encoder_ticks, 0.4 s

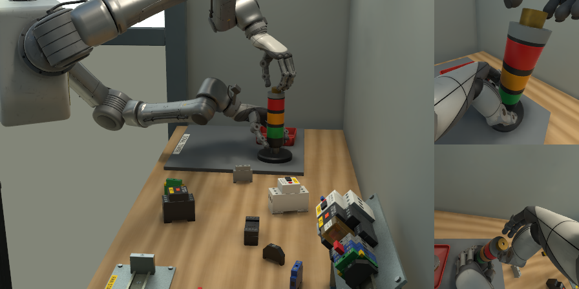R joints 111 27 -111 83 93 -87 138, 727 -73 237, 0 0 -100, 41 -91 0, 41, tips 14 22 134, 26 79 135, 7 80 135, -11 77 131. L joints 38 12 -47 88 3 -57 100, 726 -71 66, 23 -66 -72, -94 -34 0, 64, tips 12 -11 134, 26 -90 136, 7 -91 136, -11 -88 131. Torso joints 742. Base. Camera -206 -1614 656, 41 85 -32, 90 -44 -1
3309,2350,786,2998,3107,1061,3623,41,14,22,134,26,79,135,7,80,135,-11,77,131,2481,2187,1516,3048,2081,1398,3183,64,12,-11,134,26,-90,136,7,-91,136,-11,-88,131,742,0,0,2048

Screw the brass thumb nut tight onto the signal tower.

3379,2398,812,3102,3153,1023,3662,55,13,15,134,25,86,136,7,86,136,-11,87,131,2474,2227,1535,3130,2113,1349,3166,71,12,-7,134,25,-95,135,7,-95,135,-11,-96,131,742,0,0,2048
